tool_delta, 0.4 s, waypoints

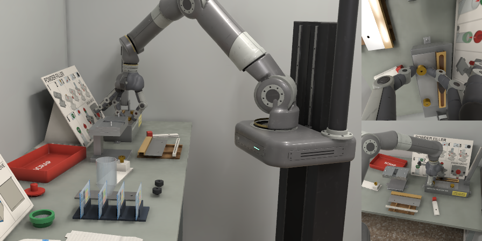R -202 394 1831, -5 100 1, -97 -6 24, 25, tips 0 -26 175, 30 123 159, 0 23 178, -30 120 161. Base. Camera 493, 0 22 98, 100 -2 0

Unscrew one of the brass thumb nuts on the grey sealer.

R499500500500504427478t500524490i500492506m500465484r500495503 B500500500
